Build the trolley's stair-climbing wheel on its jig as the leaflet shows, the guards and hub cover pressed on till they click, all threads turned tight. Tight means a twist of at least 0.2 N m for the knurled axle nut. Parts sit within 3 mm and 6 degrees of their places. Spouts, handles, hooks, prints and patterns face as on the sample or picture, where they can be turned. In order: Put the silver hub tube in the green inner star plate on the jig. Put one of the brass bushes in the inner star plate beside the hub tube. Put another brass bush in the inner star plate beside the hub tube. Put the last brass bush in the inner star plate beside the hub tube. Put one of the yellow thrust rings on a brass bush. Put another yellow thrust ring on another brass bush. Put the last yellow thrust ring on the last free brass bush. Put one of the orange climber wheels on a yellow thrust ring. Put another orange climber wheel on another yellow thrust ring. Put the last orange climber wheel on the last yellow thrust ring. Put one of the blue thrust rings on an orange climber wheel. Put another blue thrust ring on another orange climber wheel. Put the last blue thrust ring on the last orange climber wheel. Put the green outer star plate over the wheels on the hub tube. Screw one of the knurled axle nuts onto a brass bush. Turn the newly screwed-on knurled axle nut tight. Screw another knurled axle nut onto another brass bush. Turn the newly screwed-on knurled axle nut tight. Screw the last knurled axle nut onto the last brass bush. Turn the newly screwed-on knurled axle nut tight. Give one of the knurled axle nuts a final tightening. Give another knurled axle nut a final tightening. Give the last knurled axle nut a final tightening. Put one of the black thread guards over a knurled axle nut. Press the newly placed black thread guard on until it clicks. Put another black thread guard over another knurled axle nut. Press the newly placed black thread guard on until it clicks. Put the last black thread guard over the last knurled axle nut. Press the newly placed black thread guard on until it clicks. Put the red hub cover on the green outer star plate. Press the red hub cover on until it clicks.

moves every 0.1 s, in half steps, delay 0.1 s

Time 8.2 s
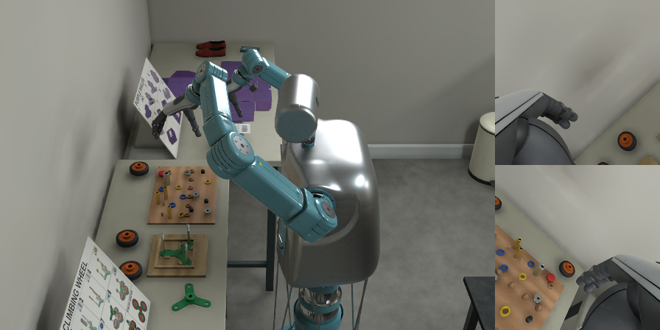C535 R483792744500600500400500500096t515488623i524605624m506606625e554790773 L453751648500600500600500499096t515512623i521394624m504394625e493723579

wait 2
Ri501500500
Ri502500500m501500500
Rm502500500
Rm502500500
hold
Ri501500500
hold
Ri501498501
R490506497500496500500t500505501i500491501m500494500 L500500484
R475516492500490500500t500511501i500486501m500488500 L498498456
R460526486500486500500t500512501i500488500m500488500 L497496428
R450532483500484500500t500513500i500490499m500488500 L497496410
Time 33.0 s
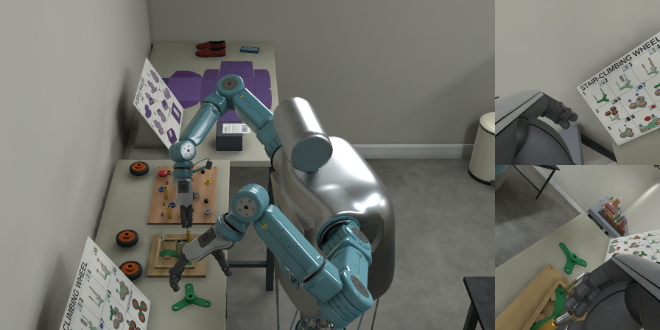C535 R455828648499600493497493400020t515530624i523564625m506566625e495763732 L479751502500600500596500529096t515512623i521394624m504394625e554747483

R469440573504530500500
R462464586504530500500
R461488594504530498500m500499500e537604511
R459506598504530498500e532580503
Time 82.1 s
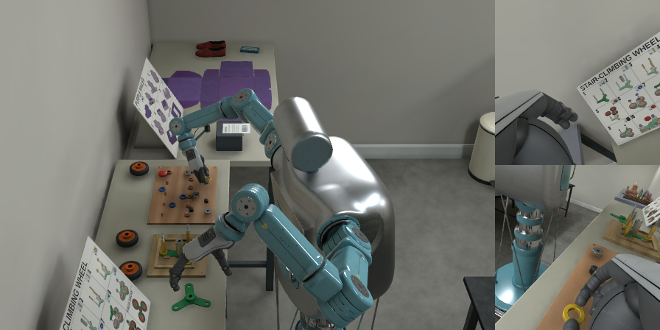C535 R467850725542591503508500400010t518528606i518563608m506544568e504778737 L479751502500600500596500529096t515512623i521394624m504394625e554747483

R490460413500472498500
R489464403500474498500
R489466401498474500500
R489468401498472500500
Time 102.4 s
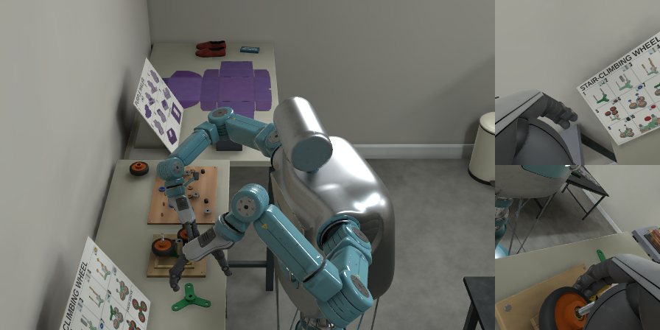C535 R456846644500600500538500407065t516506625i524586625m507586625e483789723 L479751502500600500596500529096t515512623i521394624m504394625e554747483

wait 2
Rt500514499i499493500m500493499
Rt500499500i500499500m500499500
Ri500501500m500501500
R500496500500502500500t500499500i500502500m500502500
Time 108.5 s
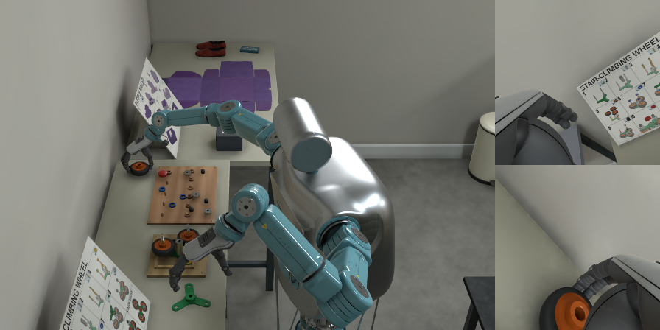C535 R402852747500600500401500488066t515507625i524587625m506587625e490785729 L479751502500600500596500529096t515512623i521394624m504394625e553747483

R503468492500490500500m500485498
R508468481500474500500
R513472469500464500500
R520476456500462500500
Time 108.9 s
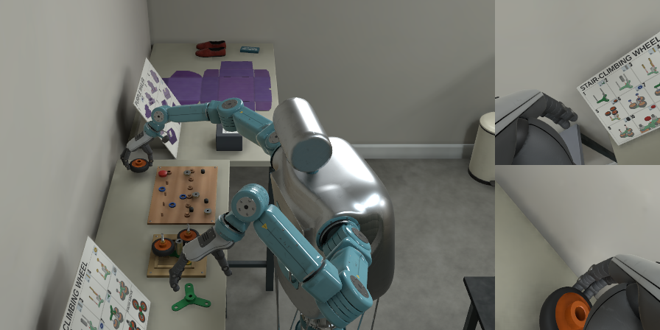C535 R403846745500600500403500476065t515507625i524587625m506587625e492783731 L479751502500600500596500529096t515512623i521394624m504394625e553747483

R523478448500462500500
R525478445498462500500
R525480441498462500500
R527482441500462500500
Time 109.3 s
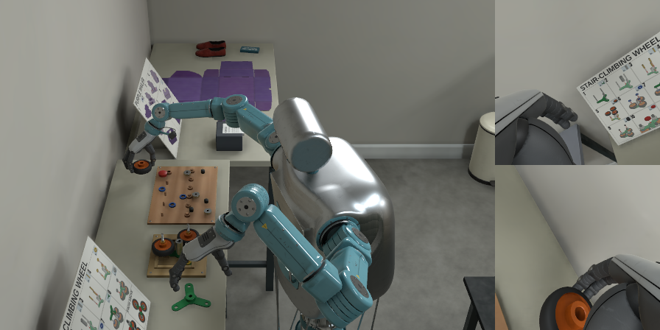C535 R408841733500600500414500449065t515507625i524587625m506587625e496781733 L479751502500600500596500529096t515512623i521394624m504394625e553747483

R526484439500462498500
R527484441498462498500
R526484439498462500500
R527486441500462500500
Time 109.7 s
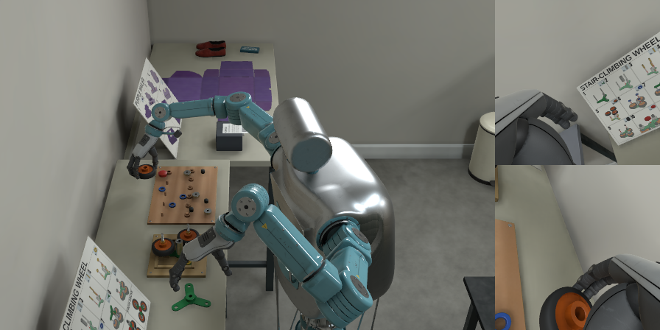C535 R412838722500600500429500430065t515507625i524587625m506587625e497780734 L479751502500600500596500529096t515512623i521394624m504394625e553747483

R527486441500460500500
R526486439500460500500
R526486439500462498500
R526486439498462498500
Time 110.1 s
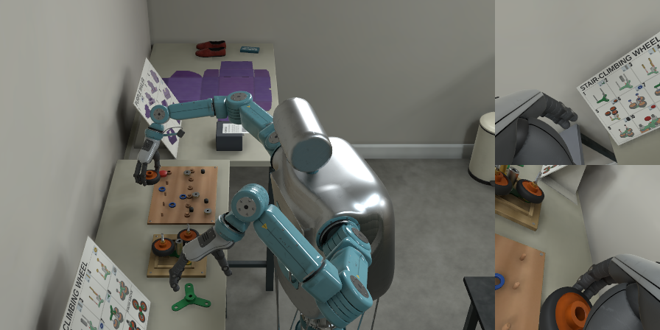C535 R419835708500600501455500411065t515507625i524587625m506587625e497779734 L479751502500600500596500529096t515512623i521394624m504394625e553747483

R524486439498462500500
R526488439500462500500
R527488441500462500500
R527488441500462498500
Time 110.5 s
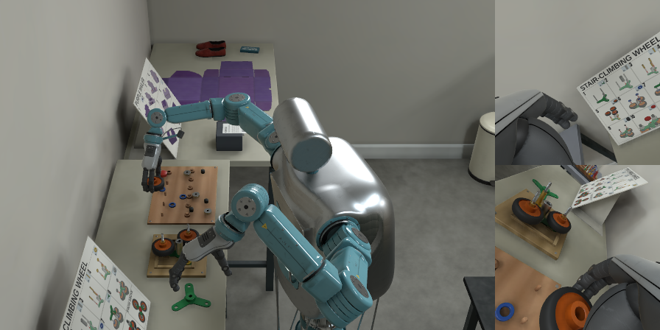C535 R424832695500600500482500402065t515507625i524587625m506587625e494780732 L479751502500600500596500529096t515512623i521394624m504394625e553747483

R526488439500462498500e479500486
R526488439500462500500
R526488439498462500500
R526490439498462498500
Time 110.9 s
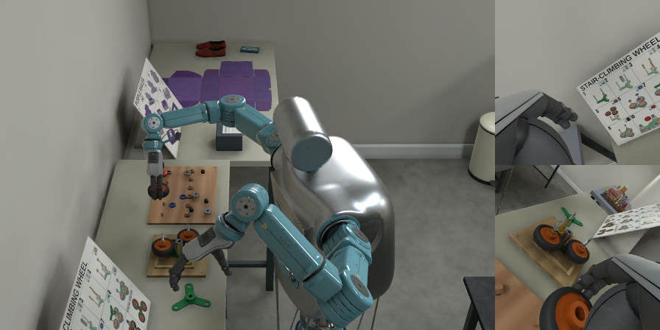C535 R430830682499600500510500401065t515507625i524587625m506587625e489781729 L479751502500600500596500529096t515512623i521394624m504394625e554747483

R524490439500462500500
R526490439500462500500
R526488439500462500500
R526488439500462500500
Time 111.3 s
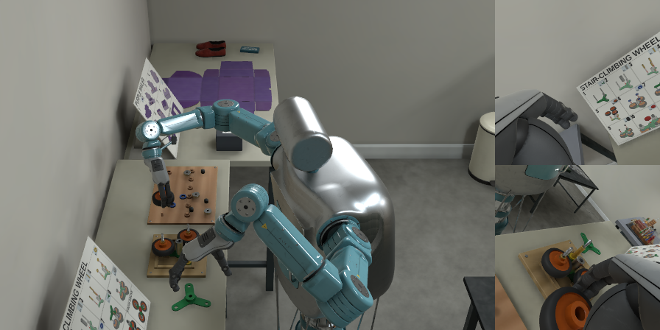C535 R436828669500600500538500408065t515507625i524587625m506587625e483783724 L479751502500600500596500529096t515512623i521394624m504394625e554747483

R526490439500462498500
R526492439500462498500e465500465
R526490439500462500500e464502461
R526490439500462500500e464504457
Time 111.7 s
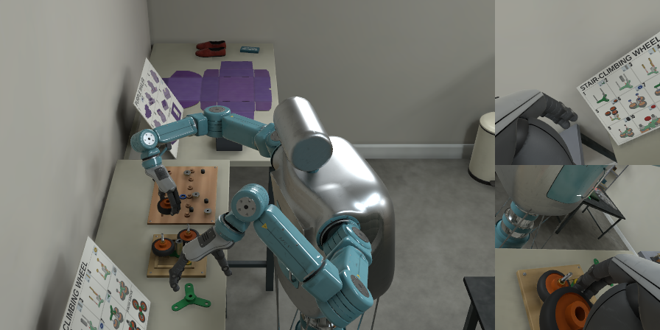C535 R441826656500600500562500422065t515507625i524587625m506587625e475784716 L479751502500600500596500529096t515512623i521394624m504394625e554747483

R526492439500462500500t500527496m501486498
R526492439500462500500
R526492439498462500500
R526492439498462498500
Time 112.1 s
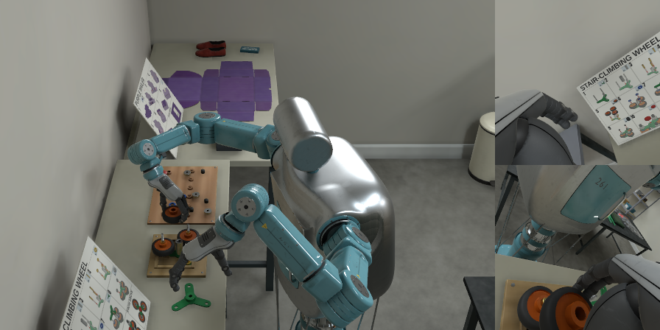C535 R447824643500600500582500443065t514506624i524587625m507587625e467786706 L479751502500600500596500529096t515512623i521394624m504394625e554747483

R527494441500462500500
R527494441500462500500
R523496446500462500500
R520498452500462500500e478496440
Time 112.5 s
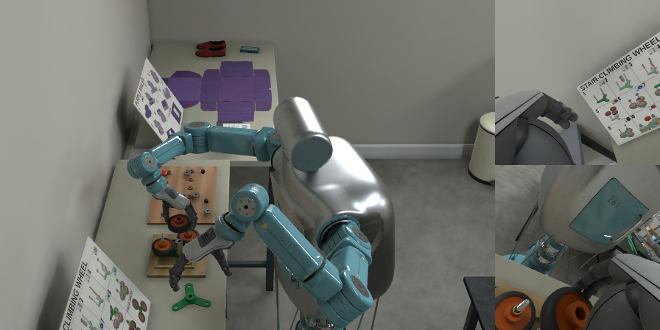C535 R452822630500600500595500468065t514507624i524587625m507587625e461787692 L479751502500600500596500529096t515512623i521394624m504394625e554747483

R518500460500462500500e481486446
R515502468500462500500e483474451
R510504479500470500500e489474465
Rt502527497
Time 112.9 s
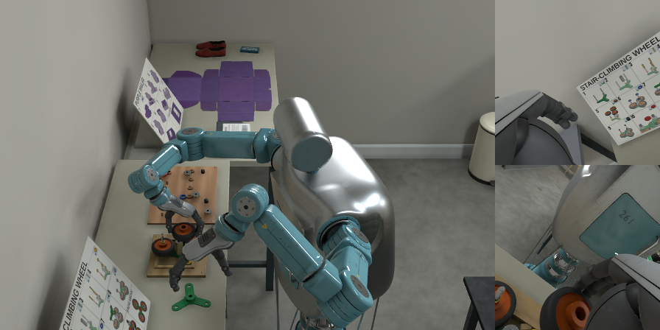C535 R456823622500600500600500496065t514507624i524587625m507587625e458782682 L479751502500600500596500529096t515512623i521394624m504394625e554747483

hold
hold
R502512502498500500500
R502524502
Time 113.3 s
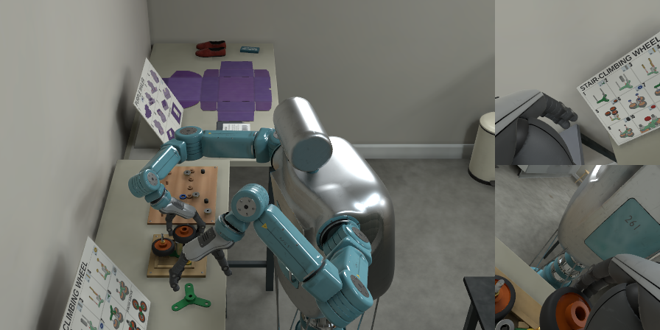C535 R456823622500600500600500499065t514506624i524586625m507587625e458783682 L479751502500600500596500529096t515512623i521394624m504394625e554747483

R502526502
R500526500t503527497i498486499
R500528500
R500532500
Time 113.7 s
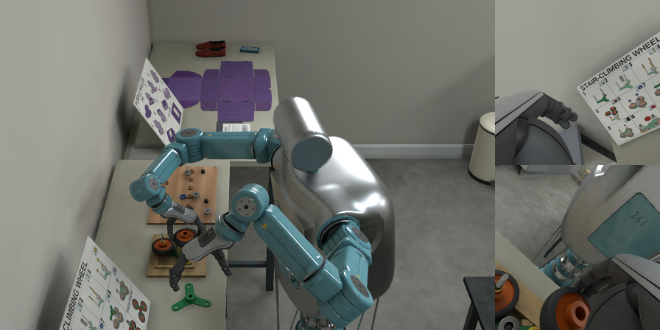C535 R456829622500600499600500499065t515506624i524586625m507587625e458786683 L479751502500600500596500529096t515512623i521394624m504394625e554747483

R500532500
R500530500
R500530500
R500530500
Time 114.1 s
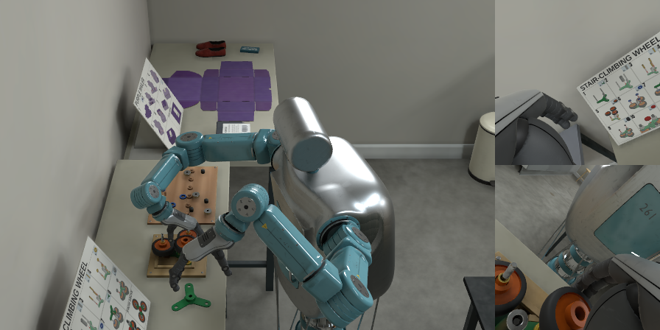C535 R456836622500600499600500499065t516506624i524586625m507587625e459789683 L479751502500600500596500529096t515512623i521394624m504394625e554747483

R500536500
R500542500
R500538500e502512498
R500530500e502506498
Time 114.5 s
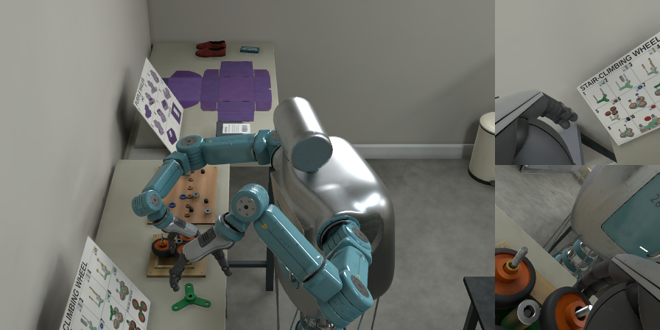C535 R457844622500600499600500499065t516506624i524586625m507587625e459793682 L479751502500600500596500529096t515512623i521394624m504394625e554747483

R500516500
hold
hold
hold
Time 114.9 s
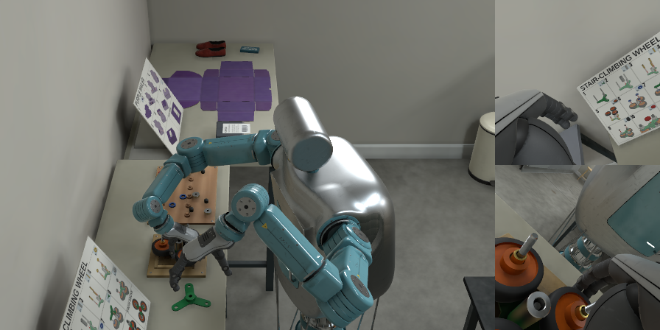C535 R457847622500600499600500499065t516506624i524586625m507587625e460793682 L479751502500600500596500529096t515512623i521394624m504394625e554747483

Rt501514499i499493500m500493499
Rt499500500i500499500m500499500
Rt500499500i500501500m500501500
R500498500t500499500i500502500m500502500
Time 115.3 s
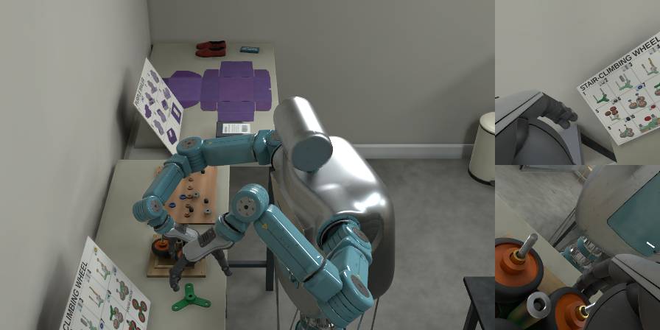C535 R457847622500600499600500499068t515504624i524587625m507587625e460793682 L479751502500600500596500529096t515512623i521394624m504394625e554747483

R500484500t500499500i500502500m500502500
R500468500t500498500i500503500m500503500
R500456500t500494500i500506500m500506500
R500452500t500496500i500505500m499504500
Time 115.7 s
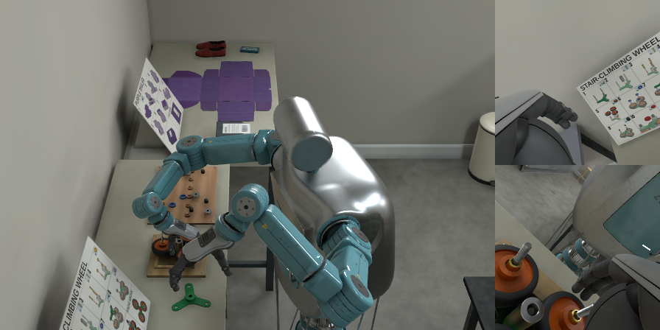C535 R457841622500600499600500499075t515501624i524591625m507591625e459791683 L479751502500600500596500529096t515512623i521394624m504394625e554747483

R500454500t500498500
R500462500
R500478500
hold
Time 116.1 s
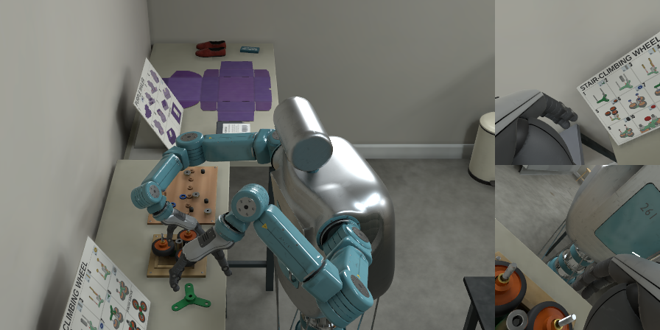C535 R457833622500600499600500499080t515499624i524594625m506594625e459788683 L479751502500600500596500529096t515512623i521394624m504394625e554747483

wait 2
Rm500499500
Rt500498500i498504500m499488499
Rt500493500i495508500m499462482
Rt500490499i493510499m499455463
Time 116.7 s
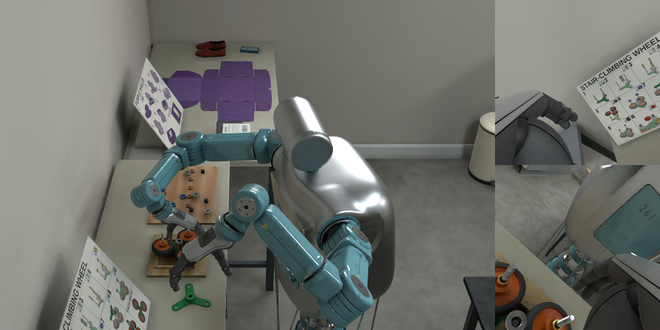C535 R456833622500600499600500499078t515498624i523597625m506587624e459788683 L479751502500600500596500529096t515512623i521394624m504394625e554747483

Rt500491499i493507499m500467456
Rm501485470
Rm501496487
Rm501498493
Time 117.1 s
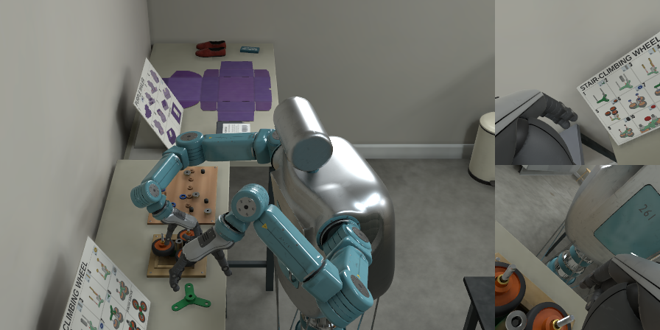C535 R457833622500600499600500499071t515488623i516604624m506545580e459788683 L479751502500600500596500529096t515512623i521394624m504394625e554747483

hold
R499494506502508500500t500505501i500493501
R496484518506522499500t500511501i500488501
R491482537510532499500t500512501i500489500
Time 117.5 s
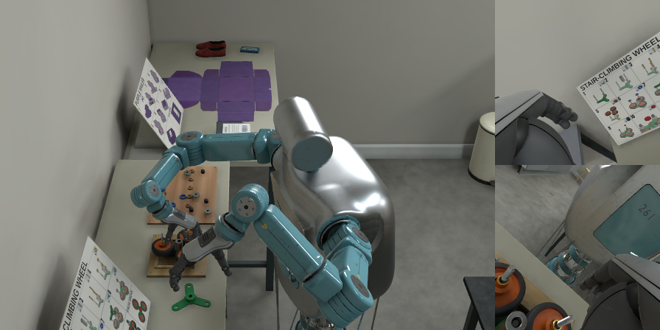C535 R456832623500600500600500495066t515490624i515599626m506544575e459787685 L479751502500600500596500529096t515512623i521394624m504394625e554747483

R489488553510534497500t500511500i500494499e513486555
R488496565510536497500t500510494i500493490e520486564
R487502572510536497500t500512487i500489483
R487504576510534497500t501512483i501489483
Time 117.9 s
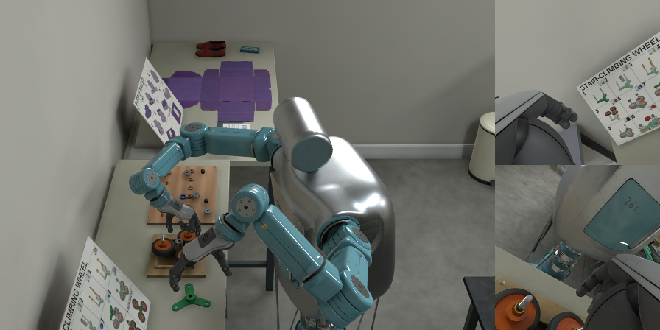C535 R454830635502600507595500469043t515506622i515585621m506544575e463785698 L479751502500600500596500529096t515512623i521394624m504394625e554747483

R485506576510534495500t501510487i501491490
R483510576510536495500i500497497
R483512576510536495500i501496500
R485510576508534495500t500505499i500496500
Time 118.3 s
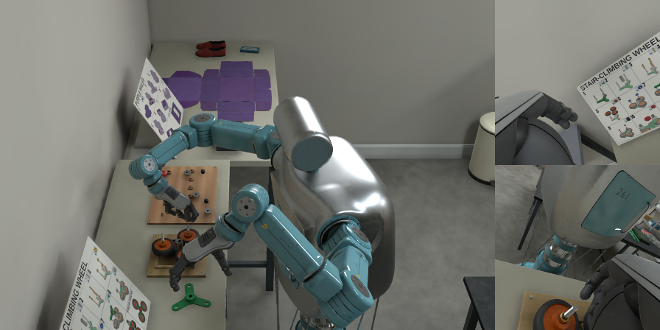C535 R452832649507599512586500449027t517517607i516575608m506544575e468784707 L479751502500600500596500529096t515512623i521394624m504394625e554747483

R485512576507534493500t500503499i501496499m500500499
R483514576507534493500t500501500i500498500
R483514576507534493500t500500499i500498499e529490535
R485514576507534491500t500505499i501493498m500500498
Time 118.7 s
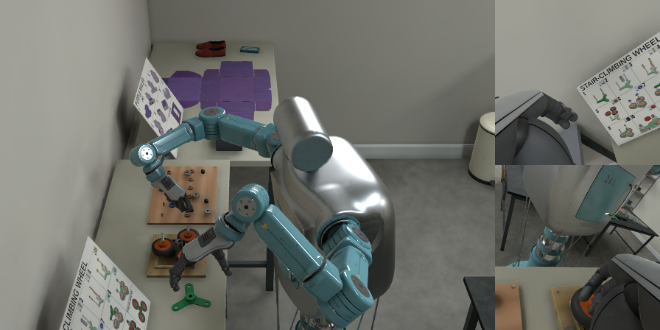C535 R448835668517598514567499426022t516520606i517571607m506544574e477783719 L479751502500600500596500529096t515512623i521394624m504394625e554747483

R485516576507536491500t500501500i500499500m500500501
R485518576507536491500t500504500i500496499m500500499
R485518576505534491500t500499501i499504501m500500501
R483518576505534491500
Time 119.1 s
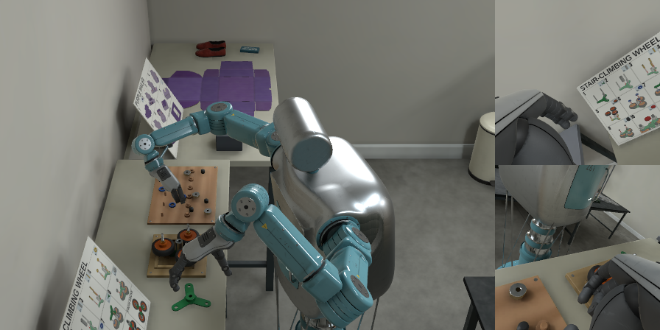C535 R445838684527595513545499411017t516523606i517568607m506544573e483783724 L479751502500600500596500529096t515512623i521394624m504394625e554747483

R485520576505534491500
R485520570503534492500
R486520564503534492500
R489520553503534492500
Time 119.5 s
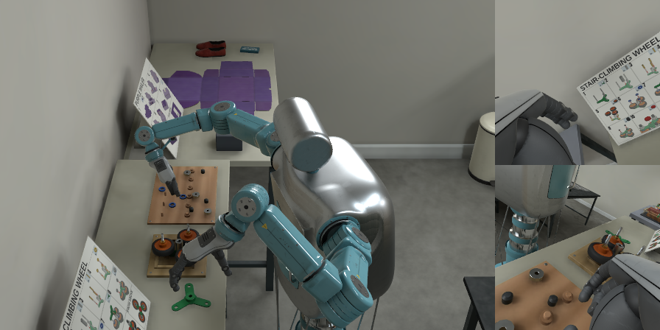C535 R442842699536593507521499402020t516522606i517571607m506544574e484785725 L479751502500600500596500529096t515512623i521394624m504394625e554747483

R492522541503534490500
R492518527501528492500
R497508512
hold
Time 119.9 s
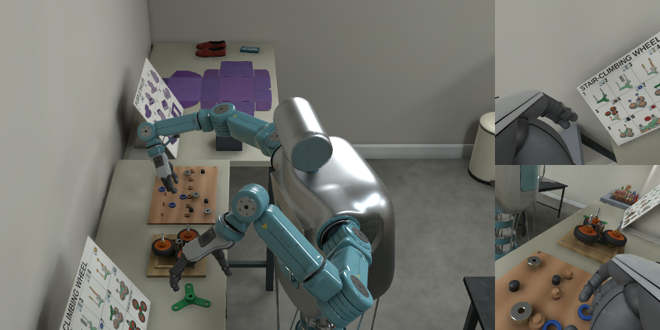C535 R441846707543590499499500400020t516522606i517571607m506544574e484786725 L479751502500600500596500529096t515512623i521394624m504394625e554747483

hold
hold
R516522498
R530544499
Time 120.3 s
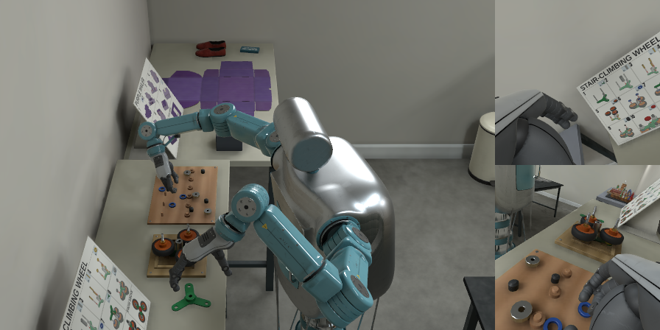C535 R441846707542591499499500400020t516522606i517571607m506544574e485786726 L479751502500600500596500529096t515512623i521394624m504394625e554747483

R528548499
R516540498
R506530499
R502522500e493500495
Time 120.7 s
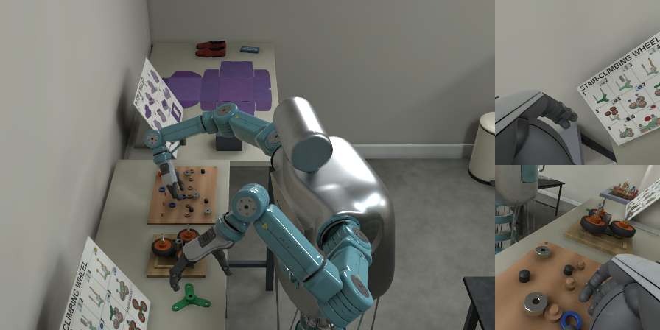C535 R446856707543590500500500400020t516522606i517571607m506544574e487789727 L479751502500600500596500529096t515512623i521394624m504394625e554747483

R500512500e498496496
hold
hold
R500502500500500500500
